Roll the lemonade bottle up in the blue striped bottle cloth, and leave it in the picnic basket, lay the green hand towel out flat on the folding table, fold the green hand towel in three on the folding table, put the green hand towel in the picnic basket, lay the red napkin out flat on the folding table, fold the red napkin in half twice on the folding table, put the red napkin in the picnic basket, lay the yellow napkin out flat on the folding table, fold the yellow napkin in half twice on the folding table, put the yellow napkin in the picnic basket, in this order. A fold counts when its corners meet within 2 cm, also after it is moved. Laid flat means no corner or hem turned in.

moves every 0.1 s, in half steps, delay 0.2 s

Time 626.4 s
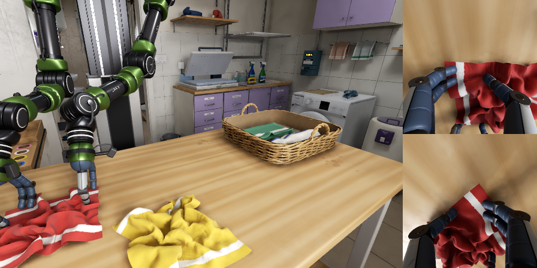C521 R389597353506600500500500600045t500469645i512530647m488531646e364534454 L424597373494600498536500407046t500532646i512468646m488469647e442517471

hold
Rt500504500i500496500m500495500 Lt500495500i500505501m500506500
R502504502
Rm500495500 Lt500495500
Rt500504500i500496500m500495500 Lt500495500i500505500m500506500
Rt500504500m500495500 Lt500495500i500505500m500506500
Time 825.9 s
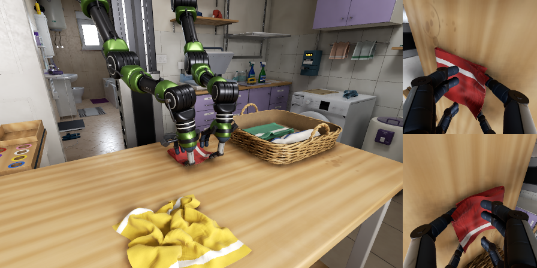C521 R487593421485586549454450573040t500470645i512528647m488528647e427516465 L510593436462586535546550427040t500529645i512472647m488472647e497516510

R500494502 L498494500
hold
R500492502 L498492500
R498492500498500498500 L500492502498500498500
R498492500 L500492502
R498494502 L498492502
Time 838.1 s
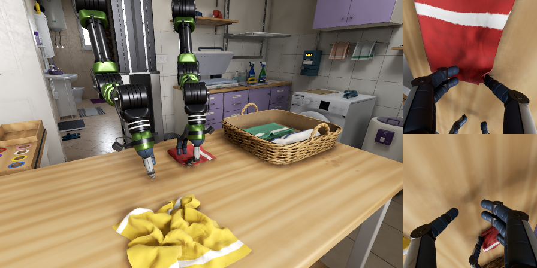C521 R463592398504595530467473590040t500470645i512528647m488528647e408537471 L489594423469592524549537421040t500529645i512472647m488472647e487529509

L514498512
L514498514
L516498513
L514500514
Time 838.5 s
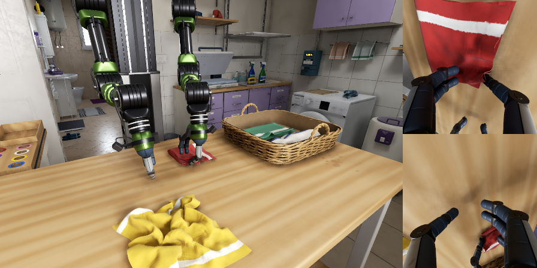C521 R463592398504595530467473590040t500470645i512528647m488528647e408537471 L491594424469592524549537421040t500529645i512472647m488472647e487530510

L516500513
L516500513
L516498513
L512498512
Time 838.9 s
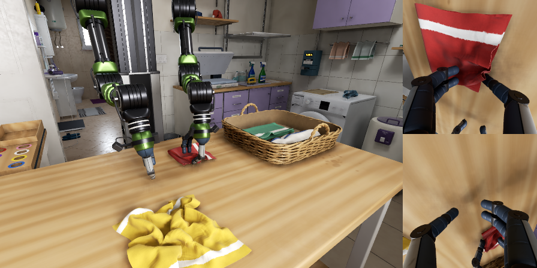C521 R463592398504595530467473590040t500470645i512528647m488528647e408537471 L494594426469592524549538421040t500529645i512472647m488472647e488531512

hold
hold
hold
hold
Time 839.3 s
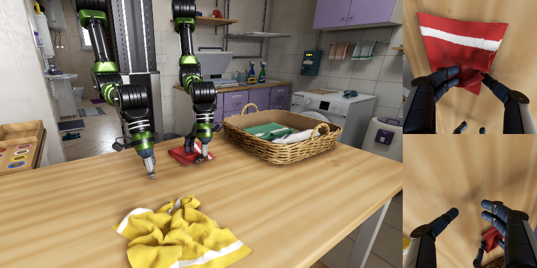C521 R463592398504595530467473590040t500470645i512528647m488528647e408537471 L496594428469592524549538421040t500529645i512472647m488472647e489531513

L496498499
L493498495
L489498494
L488498492
L488498492
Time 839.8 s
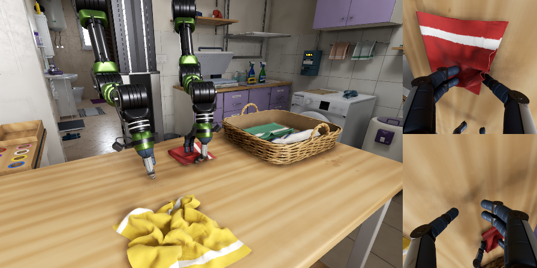C521 R463592398504595530467473590040t500470645i512528647m488528647e408537471 L495594427469592524549538421040t500529645i512472647m488472647e489531513

L488498492
L489500494
L487500494
L487498494
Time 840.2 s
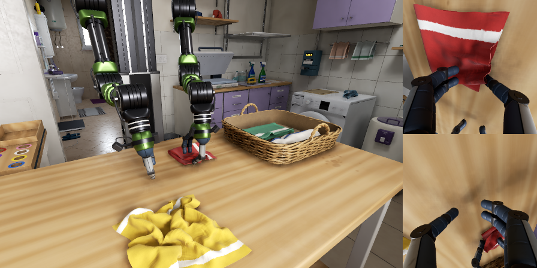C521 R463592398504595530467473590040t500470645i512528647m488528647e408537471 L494594426469592524549538421040t500529645i512472647m488472647e488530512

L487498492
L487498492
L488498492
L488498492
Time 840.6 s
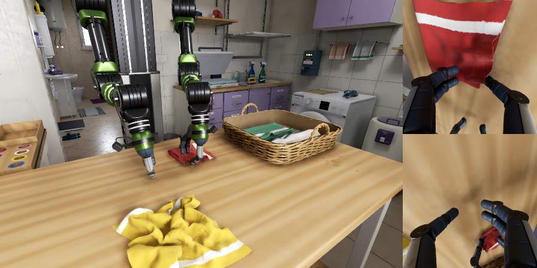C521 R463592398504595530467473590040t500470645i512528647m488528647e408537471 L492594424469592524549538421040t500529645i512472647m488472647e487529510

L488498492
L489498494
L489498494
L489498494
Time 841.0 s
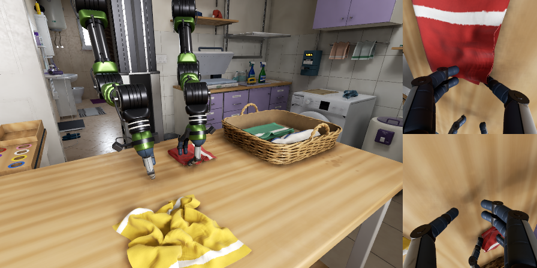C521 R463592398504595530467473590040t500470645i512528647m488528647e408537471 L490594422469592524549538421040t500529645i512472647m488472647e487528509

L487498494
L487498494
L489498494
L491498495
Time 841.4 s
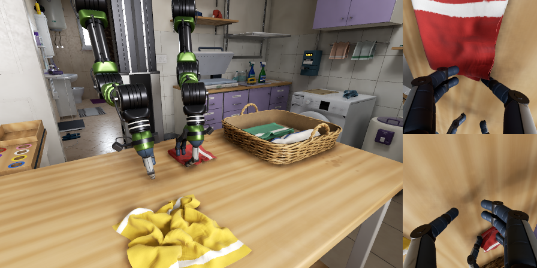C521 R463592398504595530467473590040t500470645i512528647m488528647e408537471 L488594421469592524549538421040t500529645i512472647m488472647e486527507

hold
hold
hold
hold
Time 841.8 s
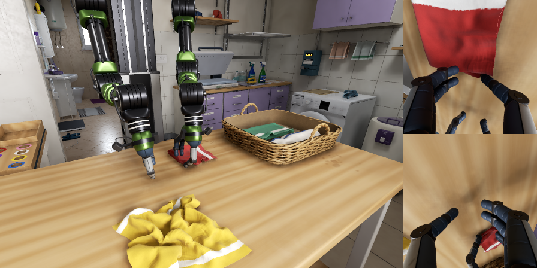C521 R463592398504595530467473590040t500470645i512528647m488528647e408537471 L486594420469592524549538421040t500529645i512472647m488472647e486527506

L505498495
R503496504502500500500 L510498488
R505496505502498502500 L513498484
R507496505 L513498482
R509498507 L512496484
R511498506502498500500 L512496486
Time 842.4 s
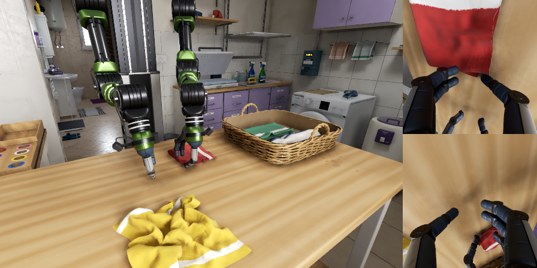C521 R463592399504595531467472590040t500470645i512528647m488528647e408537470 L488594418469592524549538421040t500529645i512472647m488472647e486525504

R514498510502498500500 L511494490
R518496511502496502500 L513494494
R523498514504494501500 L521490503
R529500515505492503500 L532488511
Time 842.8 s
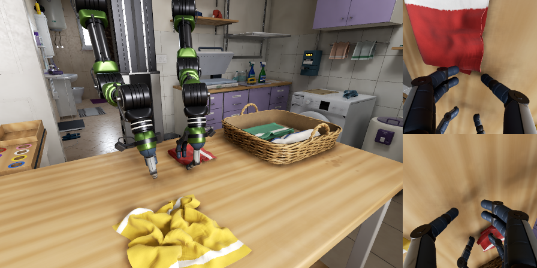C521 R464592399503595532466471589040t500470645i512528647m488528647e409537470 L489594416469592525549538422040t500529645i512472647m488472647e487522501

R534500519505490503500 L540488520
R538500522505490503500 L543488525
R541500526504490501500 L543490527
R543502529504490501500 L543492529
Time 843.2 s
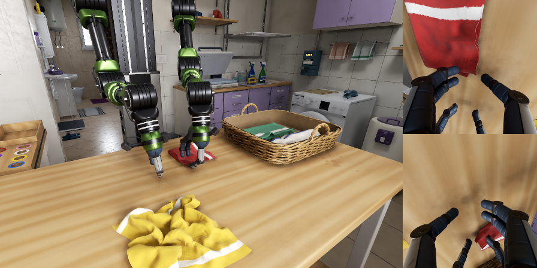C521 R468592401500594534463468587040t500470645i512528647m488528647e412535469 L494593416469592524549538421040t500529645i512472647m488472647e489522502

R546502531504490501500 L545492529
R548500533504488501500 L546494533
R550502534504488501500 L548494535
R553502538504488501500 L550496534
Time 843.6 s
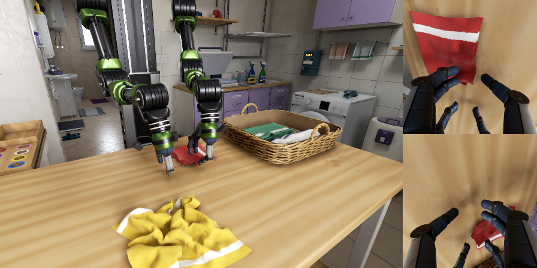C521 R475593405497593536458466584040t500470645i512528647m488528647e415534468 L501592420469592524549537421040t500529645i512472647m488472647e492525505

R555504540504490501500 L553498536
R556502541502490502500 L551498536
R542502532 L539496526
L521498517
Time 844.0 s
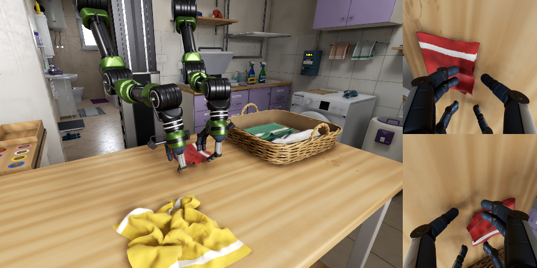C521 R483593411494592538454463581040t500470645i512528647m488528647e420532468 L508591425469592524549538421040t500529645i512472647m488472647e494528509

hold
hold
hold
R505500505 L507496507
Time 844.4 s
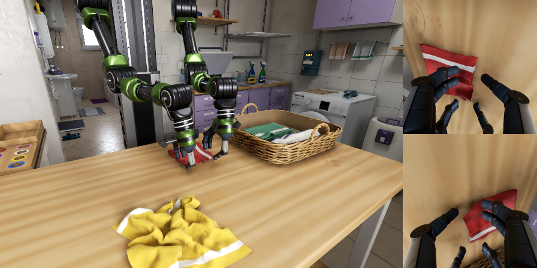C521 R489594414492592539451462579040t500470645i512528647m488528647e423530468 L513591428469592524549538421040t500529645i512472647m488472647e496529511

R512500510 L516496513
R519502515 L523496518
R519502515 L525496518
R516502513 L521496517
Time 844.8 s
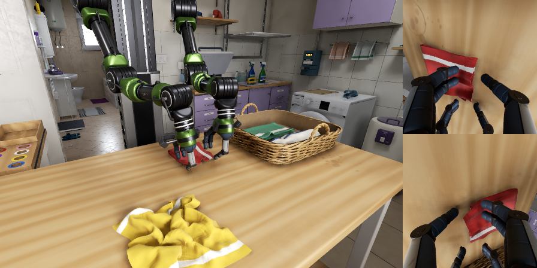C521 R489594415492592539451463579040t500470645i512528647m488528647e424530468 L514591429469592524549537421040t500529645i512472647m488472647e496529512

R514500512 L518496513
hold
R503500508 L505498505
R499500508
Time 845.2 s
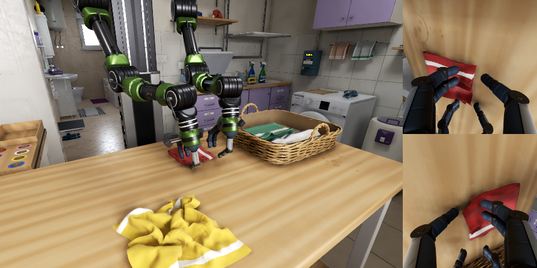C521 R492594417492592539451463579040t500471645i512528647m488528647e425530468 L518590431469592524549538421040t500529645i512472647m488472647e497530513

R496500513
R493498517
R489498520
R487500520
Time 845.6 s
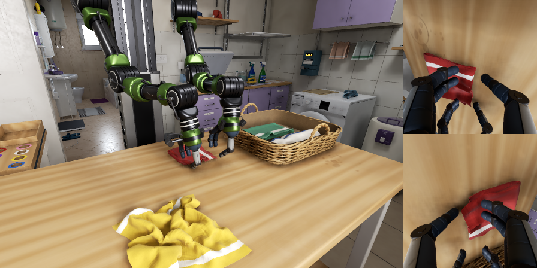C521 R493594418492592539451463579040t500471645i512528647m488528647e425530469 L519590432469592524549538421040t500529645i512472647m488472647e498530514

R489498518
R492498515
R494498513
R498494511
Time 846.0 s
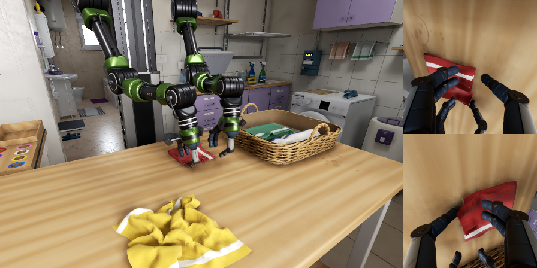C521 R491594420492592539451463579040t500471645i512528647m488528647e423532471 L519590432469592524549538421040t500529645i512472647m488472647e498530514

R497490509
R499488508
R499488508
R500490510
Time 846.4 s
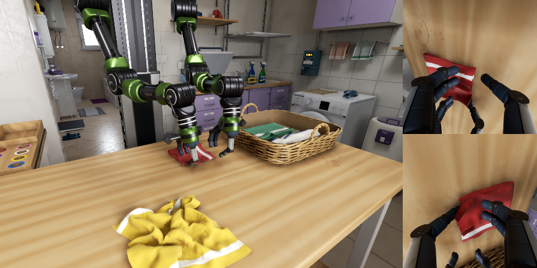C521 R491594422492592539451463579040t500471645i512528647m488528647e422533473 L519590432469592524549538421040t500529645i512472647m488472647e498530514

R500490510
R500492512
R498492512
hold
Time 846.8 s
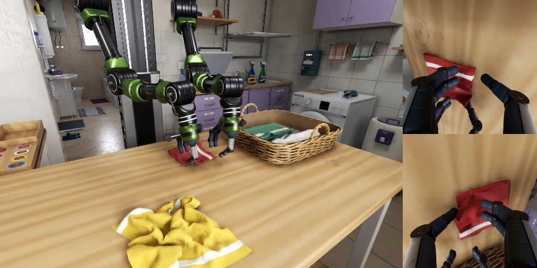C521 R491592423492592539451463579040t500471645i512528647m488528647e422533473 L519590432469592524549538421040t500529645i512472647m488472647e498530514

hold
hold
R500498502
hold
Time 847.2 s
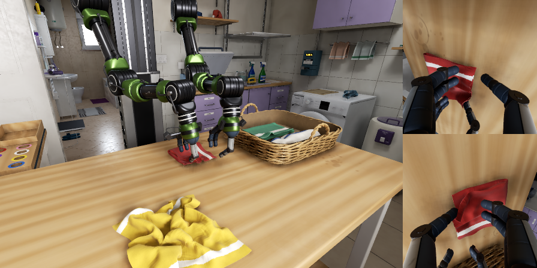C521 R491592425492592539451462579040t500471645i512528647m488528647e421534474 L519590432469592524549538421040t500529645i512472647m488472647e498530514

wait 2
R502500498t500504500i500495500m500495500
R503502493t500505500
R505502491t500505500i500495500m500495500
R503504493t500505500i500495500m500495500
R503502493t500505500i500495500m500495500
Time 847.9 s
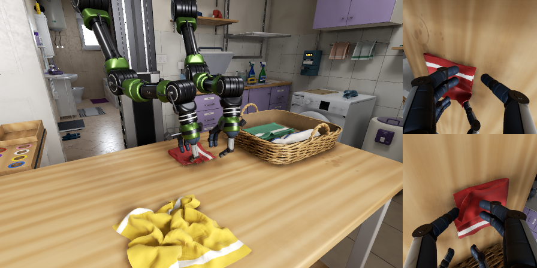C521 R492592424492592539451463579033t500474645i512524647m488524647e422534474 L519590432469592524549538421040t500529645i512472647m488472647e498530514

R503502495t500505500i500495500m500495500
R503502495t500505500i500495500m500494500
R503502495t500505500i500495500m500495500
R503502493t500505500i500494500m500494500
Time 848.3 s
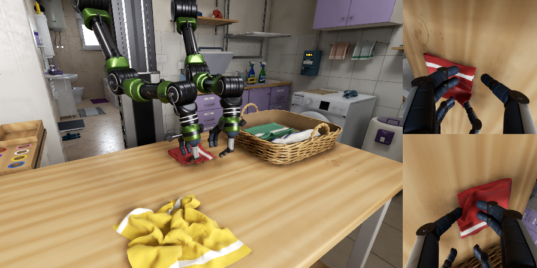C521 R492592423492592539451462579022t500480645i512519647m488519647e423533473 L519590432469592524549538421040t500529645i512472647m488472647e498530514

R503502493t500505500i500494500m500494500
R503502495t500505500i500494500m500494500
R503502495t500505500i500494500m500494500
R503500495t500505500i500494500m500494500
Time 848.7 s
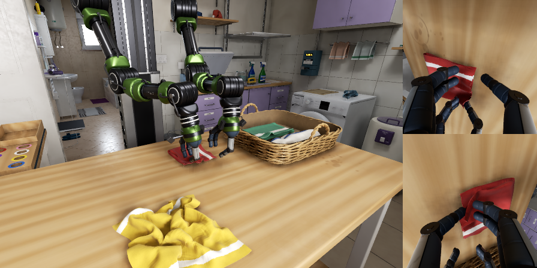C521 R493593421492592539451462579010t500486645i512513647m488512647e424532472 L519590432469592524549538421040t500529645i512472647m488472647e498530514

R501500496t500505500i500494500m500494500
R502500498t500505500i500494500m500494500
R500500498t500505500i500494499m500494499
Ri500493499m500493499
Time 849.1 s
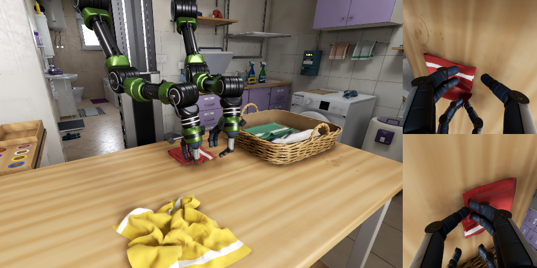C521 R494594420492592539451462579000t500491646i512507647m488507647e425531471 L519590432469592524549538421040t500529645i512472647m488472647e498530514

Rt500508497i500492497m500492497
Rt500514493i500488494m500487494
Rt500519490i500484492m500483492
hold
hold
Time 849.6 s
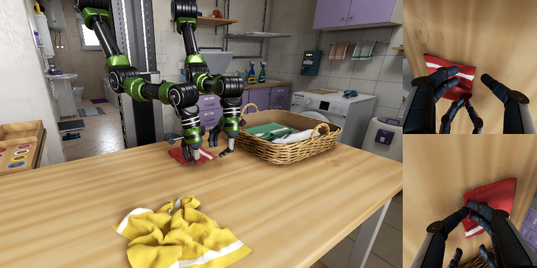C521 R494594420492592539451462579000t500491647i512505648m488506648e425531470 L519590432469592524549538421040t500529645i512472647m488472647e498530514

hold
R496494501 L496500501
R492488499 L494500501
R489482498 L492500499
R488480498 L490500500
R486480498 L488502500
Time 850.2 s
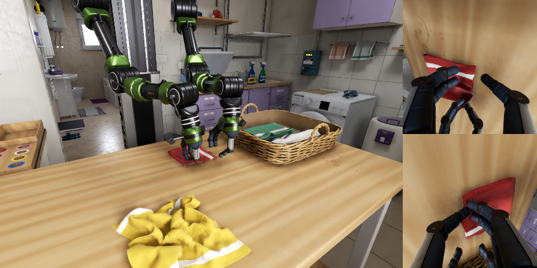C521 R494593420492592539451463579000t500493646i512504647m488505648e425531470 L519591432469592524549538421040t500529645i512472647m488472647e498530514

R486478498 L488502500
R486478498 L488502500
R486476500 L488502498
R486476500 L488502498
